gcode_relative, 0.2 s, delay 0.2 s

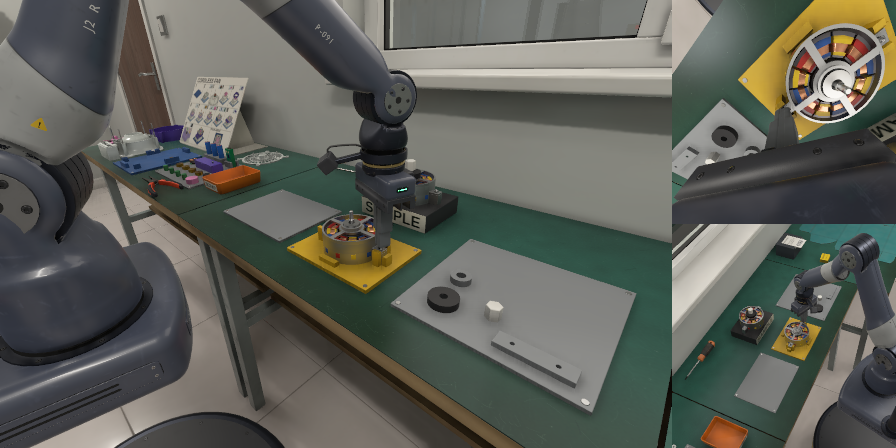R 487 -67 57, 0 0 -100, 17 98 0, 0. Base. Camera 174 -464 343, 44 78 -45, 85 -52 -6

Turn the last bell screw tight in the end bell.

G91 G1 X2.6 Y1.5 Z0.5 A0.1 B0.0 C24.6 S0.0
